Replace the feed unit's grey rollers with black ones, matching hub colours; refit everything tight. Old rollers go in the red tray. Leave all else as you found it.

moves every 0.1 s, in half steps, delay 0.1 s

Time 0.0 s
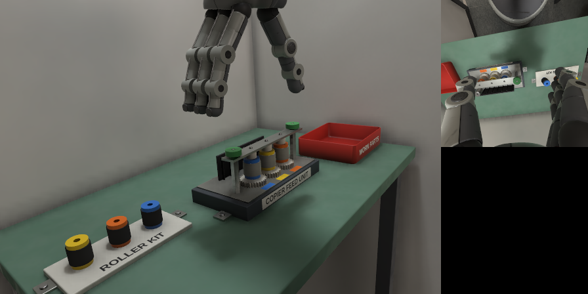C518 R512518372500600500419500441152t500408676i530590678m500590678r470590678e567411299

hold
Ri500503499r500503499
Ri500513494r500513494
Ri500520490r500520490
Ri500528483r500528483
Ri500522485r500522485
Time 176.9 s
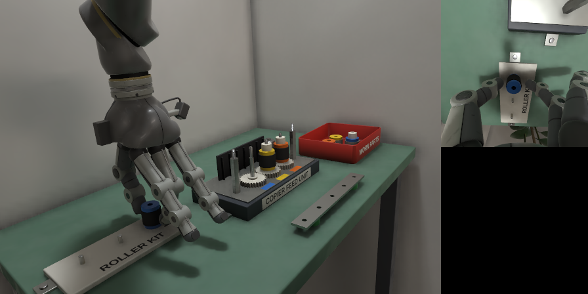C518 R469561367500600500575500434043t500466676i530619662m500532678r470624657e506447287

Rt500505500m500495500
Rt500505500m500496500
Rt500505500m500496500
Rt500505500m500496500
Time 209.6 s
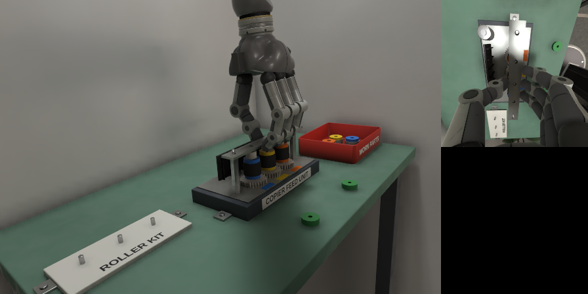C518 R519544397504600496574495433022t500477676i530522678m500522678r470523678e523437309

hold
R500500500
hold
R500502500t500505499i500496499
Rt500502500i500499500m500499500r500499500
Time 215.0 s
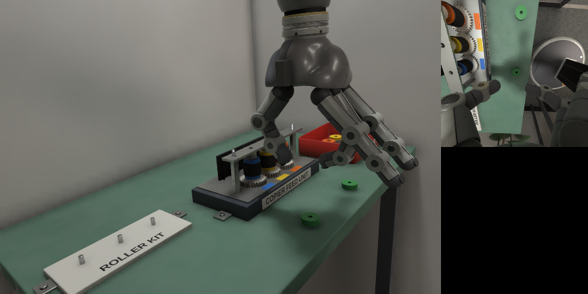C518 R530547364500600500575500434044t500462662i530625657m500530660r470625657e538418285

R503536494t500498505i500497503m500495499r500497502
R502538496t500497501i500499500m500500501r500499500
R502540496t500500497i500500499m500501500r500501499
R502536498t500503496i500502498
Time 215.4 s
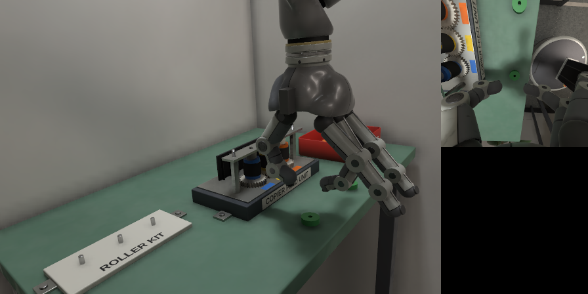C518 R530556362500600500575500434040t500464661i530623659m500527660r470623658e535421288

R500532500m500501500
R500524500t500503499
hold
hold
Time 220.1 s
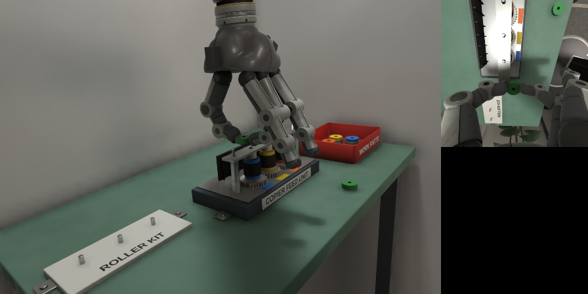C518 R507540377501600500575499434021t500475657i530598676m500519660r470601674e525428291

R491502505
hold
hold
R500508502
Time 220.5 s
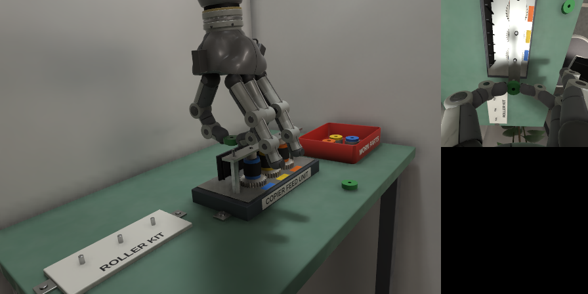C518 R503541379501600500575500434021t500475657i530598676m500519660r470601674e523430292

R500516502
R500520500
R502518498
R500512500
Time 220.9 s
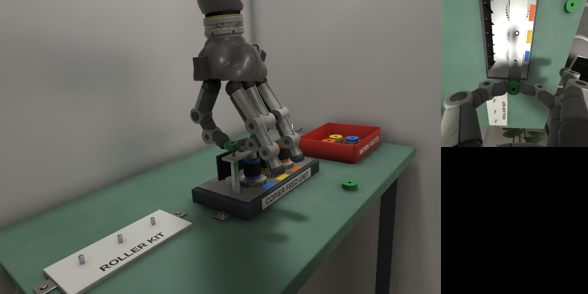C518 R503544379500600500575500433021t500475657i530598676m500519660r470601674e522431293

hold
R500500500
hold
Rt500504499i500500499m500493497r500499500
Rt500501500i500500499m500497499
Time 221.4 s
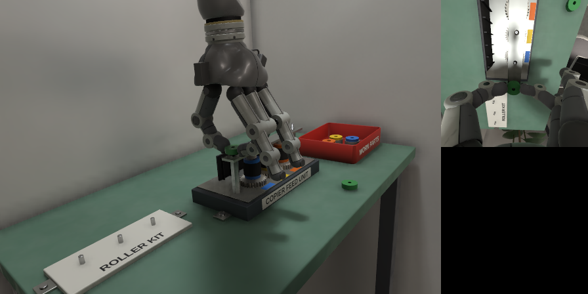C518 R503545379500600500575500434021t500475657i530598676m500519660r470601674e522431293

Rt500499500i500501500m500501500r500501500
Rt500498500i500501500m500502500r500501500
Rt500497500m500503500
Rt500495500m500504500
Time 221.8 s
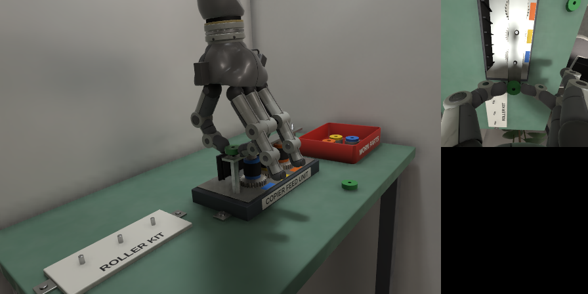C518 R503545379500600500575500434025t500473658i530599675m500521660r470602674e522431293

Rt500494500i500512493m500508500r500511493
Rt500497500i500519488r500517489
Ri500520487m500504500r500516489
Rr500513490
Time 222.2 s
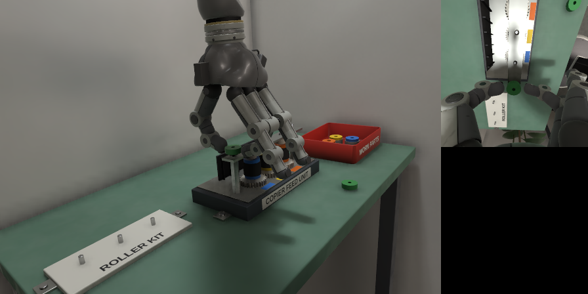C518 R503545379500600500575500434037t500469657i530612667m500528660r470613667e522431293

R500496500i500509492r500508493
R500482500i500506495r500505495
R506466501r500503497
R533464506r500505496
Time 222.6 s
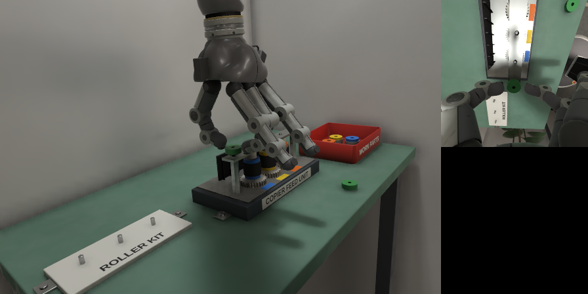C518 R503542379500600500575500434037t500469657i530623658m500529660r470620661e523430293

R564472513r500505496
R589486520r500505496
R599498521r500501499
R603502520
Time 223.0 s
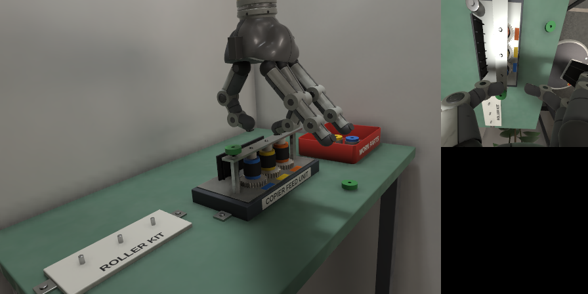C518 R519537383500600500575500434037t500469657i530624657m500529660r470624657e529426294

R603502520
R601508521
R599518519
R584542516
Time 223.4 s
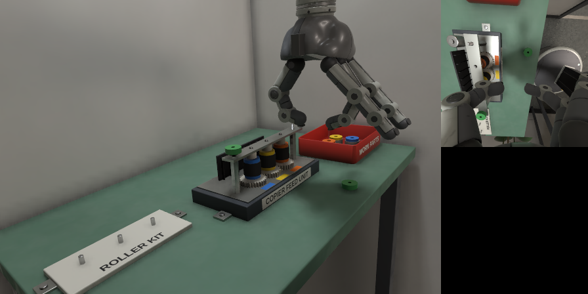C518 R542539387500600500575500434037t500469657i530624657m500529660r470624657e537423300

R568566514
R544578511
R523580503
R508562501
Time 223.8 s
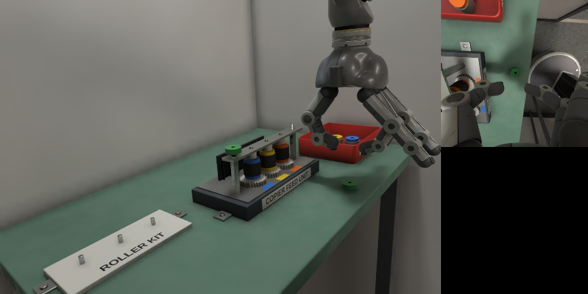C518 R555554390500600499575500434037t500469657i530624657m500529660r470624657e537427310

R502542500
R500520498
hold
hold
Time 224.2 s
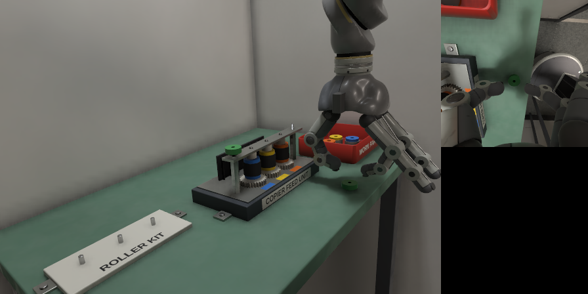C518 R555562390500600500575500434037t500469657i530624657m500529660r470624657e535431315

hold
R500512500
R500522500
R502528500
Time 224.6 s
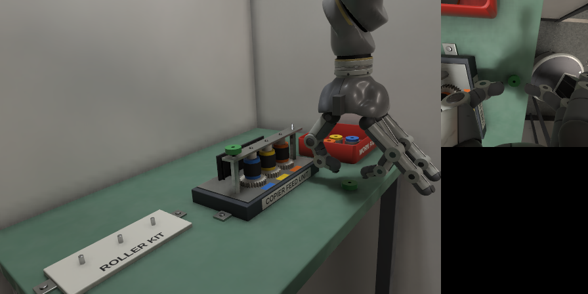C518 R555564390500600500575500434037t500469657i530624657m500529660r470624657e535431316

R500528498
R500524498
R500516500
hold
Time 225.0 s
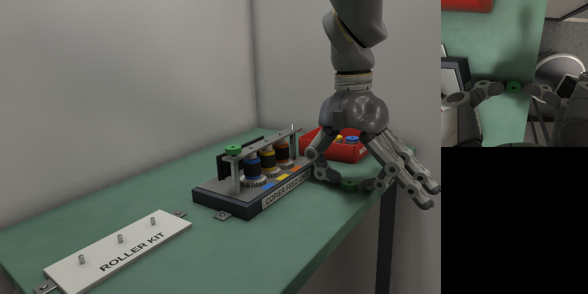C518 R556569390500600500575500434037t500469657i530624657m500529660r470624657e534434319

hold
R500500500
hold
Rt500504500m500496500
Rt500505500m500495500
hold
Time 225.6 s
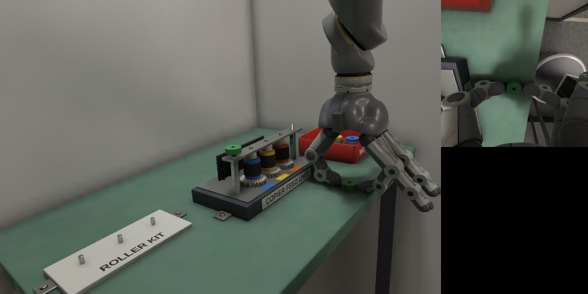C518 R555570390500600500575500434034t500470657i530624657m500527660r470624657e534435319

Rt500503500m500495500
Rt500503500m500495500
Rm500495500
Rt500499500m500499500
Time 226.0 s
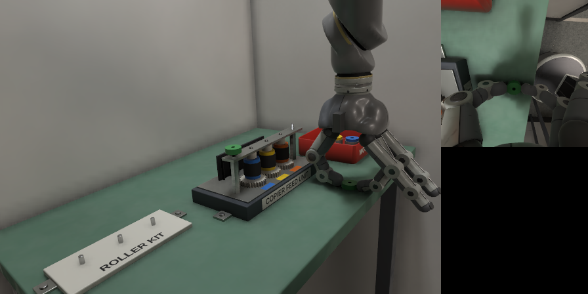C518 R555570390500600500575500434025t500474658i530624657m500522660r470624657e534435319

Rt500501499i500499501m500497498r500498501
Rt500503498i500495504m500493496r500494505
Rt500505498i500491508m500491496r500493506
Rm500493497r500492506
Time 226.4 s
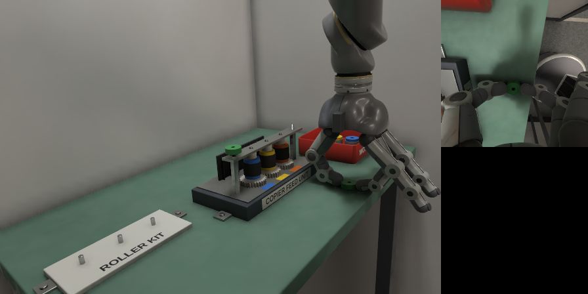C518 R555570390500600500575500434023t500474657i530621660m500520659r470621660e534435319

Rt500506498i500492506m500492497r500492506
Ri500492506r500492506
Ri500492505m500492497r500492505
Rt500506498i500493505m500491497r500492505
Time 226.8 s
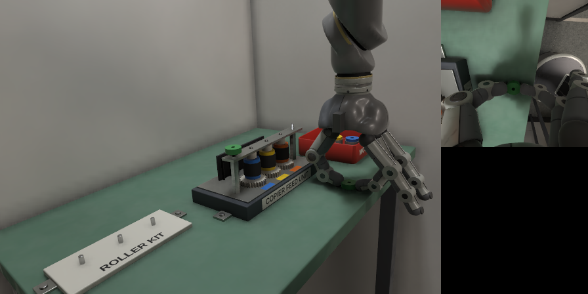C518 R555570390500600500575500434022t500475657i530612668m500520659r470612667e534435319

R500498500i500495503r500492505
R500490500i500495503r500492505
R500478500i500499500r500492504
R500460500i500498501r500495502
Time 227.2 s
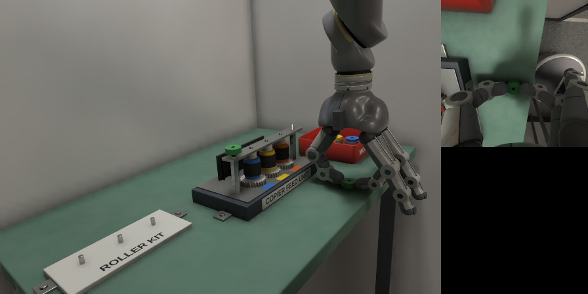C518 R556568390500600500575500434022t500475658i530604672m500520660r470602673e534434319

R500442500t500506497i500497501r500497501
R498422502i500496502r500496501
R493408509
R479410525i500496502r500498501
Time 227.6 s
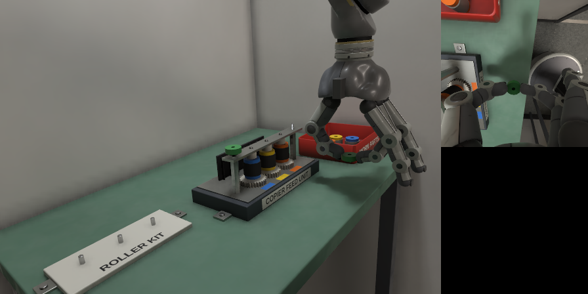C518 R555553390500600501575500434021t500475657i530601674m500520660r470595676e537428312

R465422542
R451452562
R440482575t500506498i500497501
R440502573
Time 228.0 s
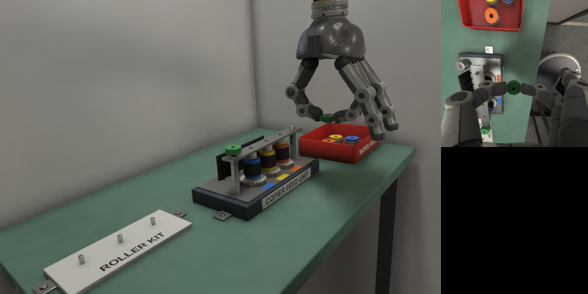C518 R546539401500600500575500434021t500475657i530598675m500520660r470595676e537427310

R445508565
R459506549
R474506533
R486504516
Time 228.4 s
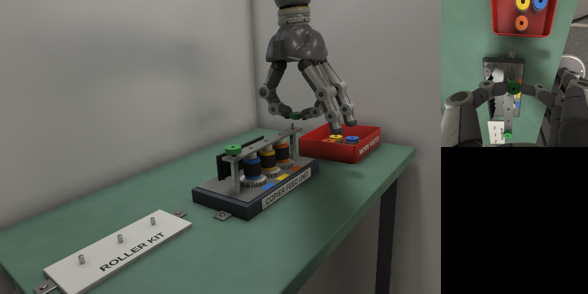C518 R536540414501600499575499434021t500475657i530595676m500520660r470595676e531437320

hold
R500500500
hold
R502502500
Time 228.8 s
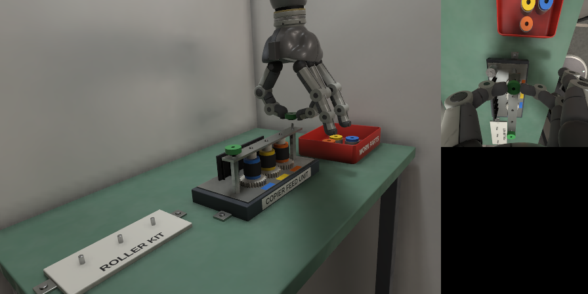C518 R535541415500600500575500434021t500475657i530595676m500520660r470595676e531439322

R502508500
R502514500
R502518500
R500518500
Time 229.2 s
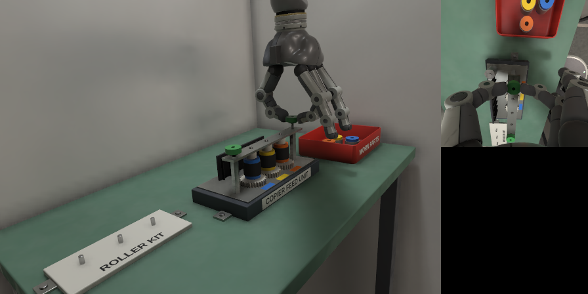C518 R535543415500600500575500434021t500475657i530595676m500520660r470595676e531439322

R500512500
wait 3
Rt500504498i500499500m500493497
Rt500501499m500497499
Rt500499500i500501500m500501500
Rt500498500i500501500m500502500
Rt500497500m500503500
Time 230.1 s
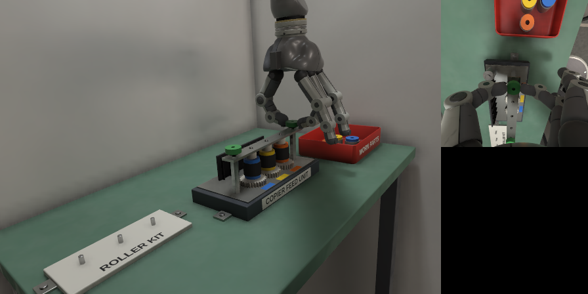C518 R535545415500600500575500434024t500474657i530596676m500521660r470595676e530440323

Rt500496500m500504500
Rt500491502i500514492m500509500r500515492
Rt500495500i500517490r500517491
Rt500497500i500516490r500520488
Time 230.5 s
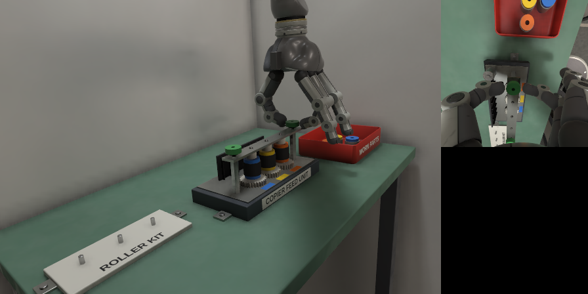C518 R535545415500600500575500434036t500468658i530602673m500527660r470602673e530440323

Ri500515490m500502500r500516489
Ri500512492r500513490
Ri500510492
R500498500r500504496
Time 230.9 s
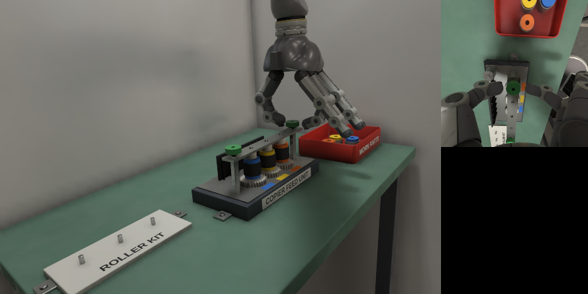C518 R535545415500600500575500434040t500467657i530621660m500531660r470622660e530440323

R500488500i500504497
R500474500i500505496r500503497
R500462500i500503497r500505496
R500458500
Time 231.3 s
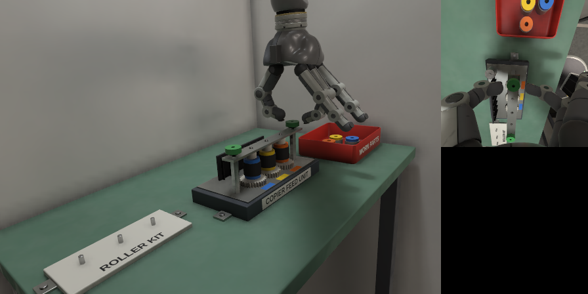C518 R535541415500600500575500434041t500467658i530625657m500531660r470621660e531439322

R500474500i500501499r500503497
hold
R500500500
hold
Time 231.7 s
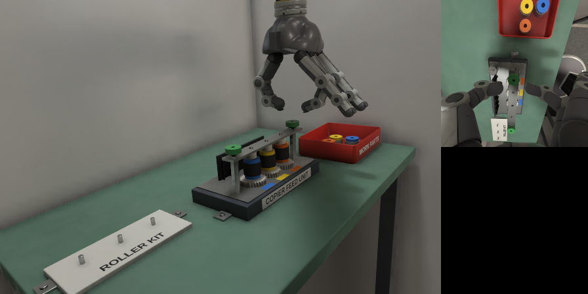C518 R535536415500600500575500434041t500467658i530623658m500531660r470625657e532437321

Ri500502498
hold
Rt500498503m500502502
Rt500488512m500515512
Rt500467520m500537519
Rt500452517m500546516
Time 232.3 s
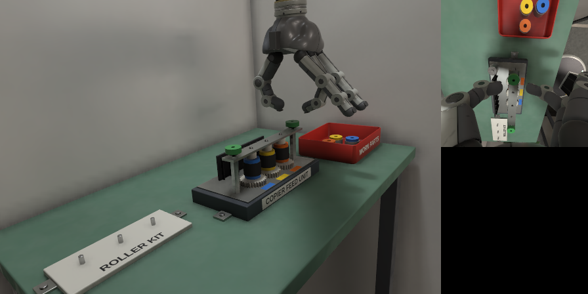C518 R535536415500600500575500434048t500464662i530623659m500535664r470625657e532437321

Rt500457508m500539506
Rm500526499
Rt500484497
hold
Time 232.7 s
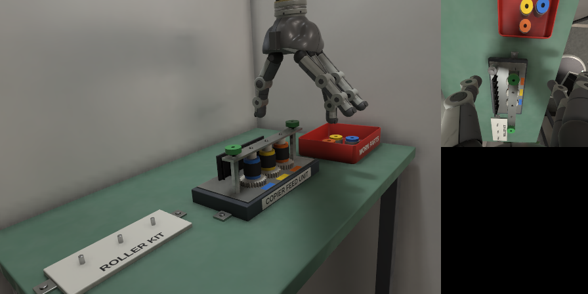C518 R535536415500600500575500434146t500415678i530623659m500585679r470625657e532437321

hold
R500500500500454500500t500507499i500502498m500491500
R500502500500410500500t500512499m500488500
R500500500500398500500t500510499m500489500
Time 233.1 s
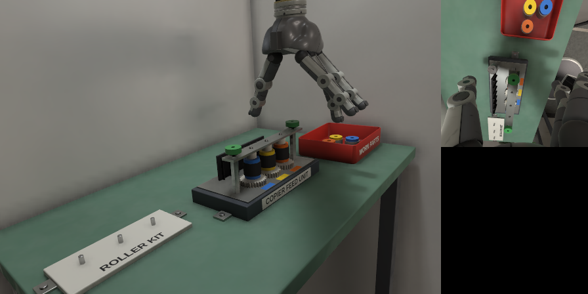C518 R535536415500600500584500445152t500409677i530623659m500589678r470625656e533436321

R500500500500396500500t500509499i500502498m500489500
R498498498498396500500t500508500m500489500
R500500500498398500500t500508500m500489500
R500500500500398502500t500507500m500489500
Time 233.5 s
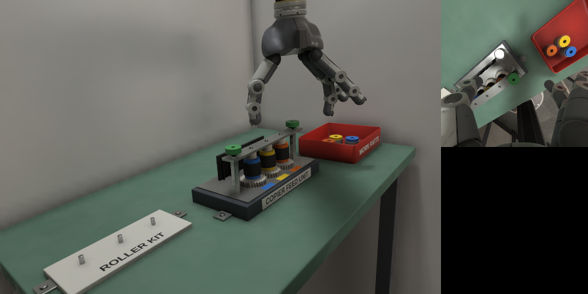C518 R535537415501600500597499523127t500422676i530622660m500573679r470625656e542432323

R500500500500396502500t500506500m500489500
R500498500500396500500t500507500m500489500
R500500500500398500500t500508499m500489499
R500500500500398500500t500508499m500489499
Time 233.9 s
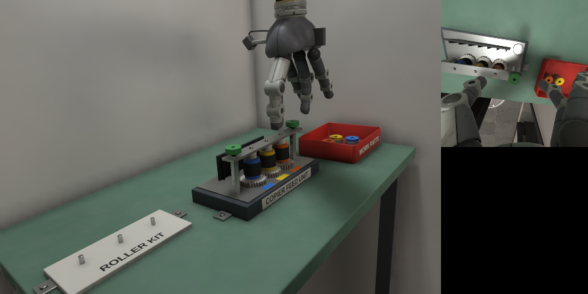C518 R535537415500600500550500586106t500430677i530622660m500559678r470625656e549429325

R500500500500396500500t500509500m500488500
R500502498500398500500t500509500m500488501
R500502500500398500500t500509500m500488501
R500500500500396500500t500509500m500488500
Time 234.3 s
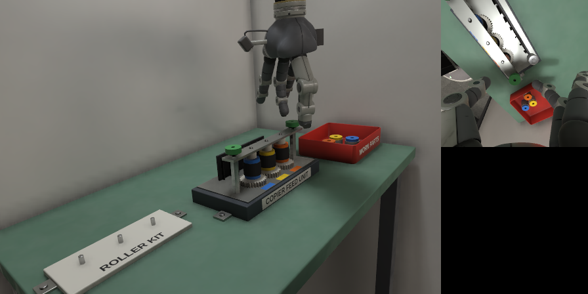C518 R535537415500600500473500596083t500439676i530622660m500546678r470625656e556428327

R500500500498396500500t500509500m500488500
R500500500498398500500t500511500m500494500
R500502500500398500500t500511500m500494500
R500500500500396500500t500512500m500496500
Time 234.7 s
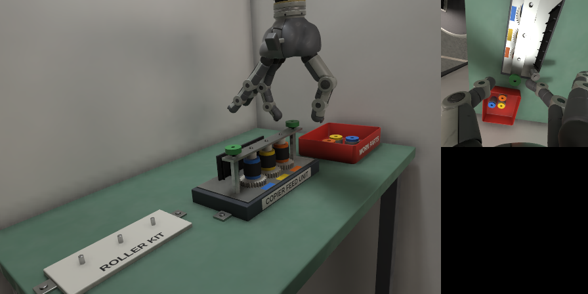C518 R535537415500600500411500546060t500450676i530622660m500532678r470625656e562427329

R500500500500396500500t500512500
R500502500500398500500t500512500
R500502500500398500500t500501499m500497499r500499501
R500500500500396500500t500503499i500501499m500492498r500496503
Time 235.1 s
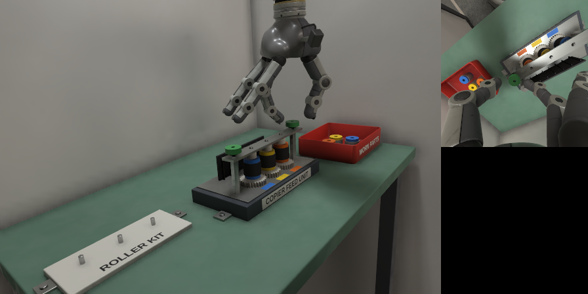C518 R535537415500600500405500468043t500463676i530622660m500529678r470625656e567427331

R500500500500398500500t500502500i500503497m500499500r500500501
R500504500498406500500t500506499i500502498m500496499r500499501
R500508500498418500500t500509499i500499501m500492498r500495504
R500514500500452500500t500501500i500504496m500503500r500501499
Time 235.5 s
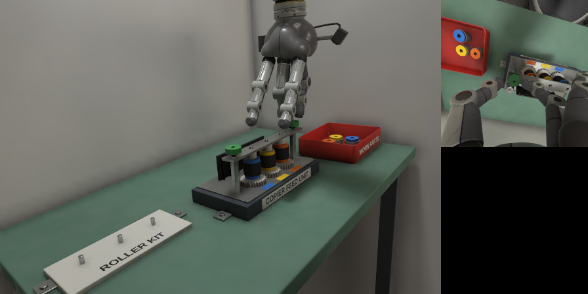C518 R535537415500600500455500411036t500466676i530621660m500525677r470623658e572428333

R500516500t500502500m500506501
R500510500t500500501m500508502
R500504500500500500500i500505496
hold
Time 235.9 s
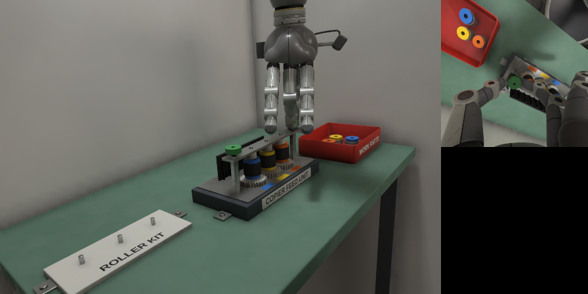C518 R535540415500600500475500403034t500469675i530620661m500527678r470624657e574429334

R500498498
Rt500504500i500501499m500496500
Rt500505500m500495500
Rt500505500m500495500
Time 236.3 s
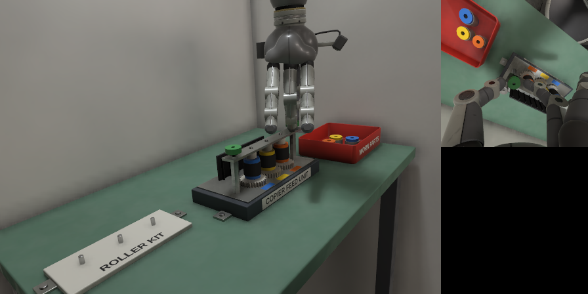C518 R535540415500600500476500403034t500470676i530625657m500528678r470624657e574429334

Rt500505500m500495500
Rt500505500m500495500
Rt500500499m500495500
Rt500502499m500497499
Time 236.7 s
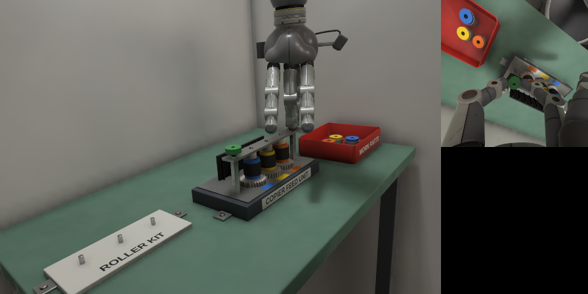C518 R535540415500600500476500403024t500475676i530625657m500522678r470624657e574429334

Rt500507498i500497503m500491497r500496503
Rt500512496i500493506m500485494r500493506
Rt500513496i500493506m500483493r500492506
R500500500500508500500t500513496i500492506m500483493r500492506
R500500500500544500500i500492506r500492506
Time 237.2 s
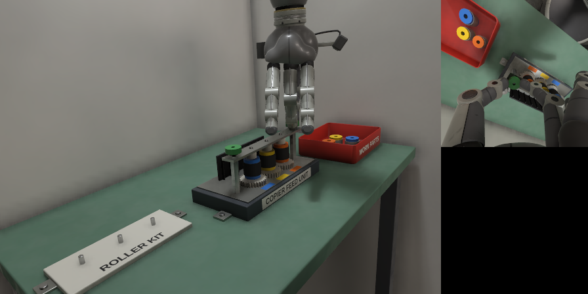C518 R535540415500600500476500403021t500476676i530619662m500520678r470618662e574429334

R500500500500584500500i500492506r500492505
R500500500500602500500i500492505r500492505
R500500500500604500500i500492505r500492505
R500500500500602500500i500493504r500493504
